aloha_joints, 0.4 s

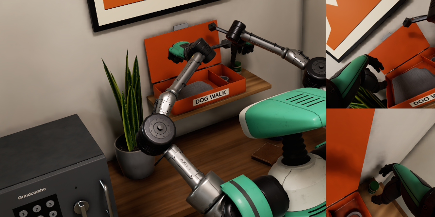R joints 135 25 -105 51 67 -90 85, 719 -301 306, 29 -4 -96, 46 -87 18, 72, tips 15 3 124, 24 90 125, 6 90 125, -10 40 66, -21 39 59. L joints 144 23 -91 83 69 -72 60, 621 12 403, 49 -3 -87, -87 7 -49, 34, tips 15 -22 124, 24 -71 125, 6 -71 126, -10 -40 66, -21 -39 60. Torso joints 170. Base. Camera -691 766 1075, 78 -39 -48, -50 -86 -11
[2.505, 0.406, -1.594, 1.445, 1.212, -1.264, 1.046, 0.36, 0.015, -0.022, 0.124, 0.024, -0.071, 0.125, 0.006, -0.071, 0.126, -0.010, -0.040, 0.066, -0.021, -0.039, 0.060, 2.358, 0.440, -1.840, 0.899, 1.170, -1.562, 1.475, 0.75, 0.015, 0.003, 0.124, 0.024, 0.090, 0.125, 0.006, 0.090, 0.125, -0.010, 0.040, 0.066, -0.021, 0.039, 0.059, 0.170, 0.000, 0.000, 0.000]

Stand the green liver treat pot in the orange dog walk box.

[2.505, 0.406, -1.594, 1.445, 1.212, -1.263, 1.046, 0.36, 0.015, -0.022, 0.124, 0.024, -0.071, 0.125, 0.006, -0.072, 0.125, -0.010, -0.040, 0.066, -0.021, -0.040, 0.059, 2.322, 0.396, -1.841, 0.812, 1.158, -1.538, 1.475, 0.75, 0.015, 0.003, 0.124, 0.025, 0.089, 0.125, 0.006, 0.090, 0.125, -0.010, 0.040, 0.066, -0.021, 0.039, 0.059, 0.170, 0.000, 0.000, 0.000]
